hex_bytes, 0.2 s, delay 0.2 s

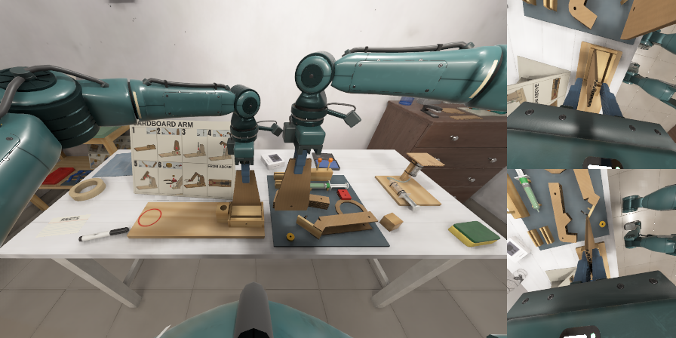R 111 258 336, 1 100 -1, 0 -1 -100, 6. L -22 322 387, 0 100 -1, 0 -1 -100, 34. Base. Head 0 38. Camera 515, 0 62 79, 100 0 0

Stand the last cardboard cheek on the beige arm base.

64E7FB80B800800800FFF6068137AA7CE73E6E6A7A800800800800800
